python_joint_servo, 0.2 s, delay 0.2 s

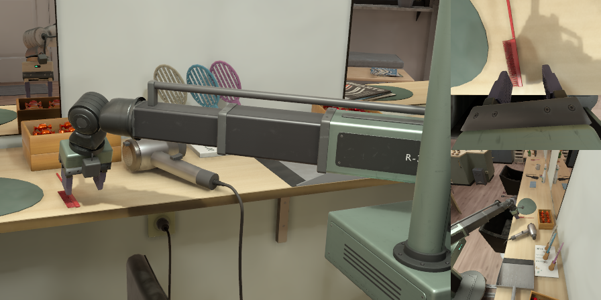R joints -52 161 148 -17 -74 47, 556 568 43, 39 4 -92, 12 -99 1, 56. Torso joints 632. Camera -725 773 542, 88 -36 -31, -37 -93 3
arm.servo_j([-0.911, 0.161, 0.148, -0.294, -1.295, 0.826])
arm.gripper.move(0.056)
torso.move(0.632)

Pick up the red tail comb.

arm.servo_j([-0.933, 0.171, 0.158, -0.307, -1.310, 0.874])
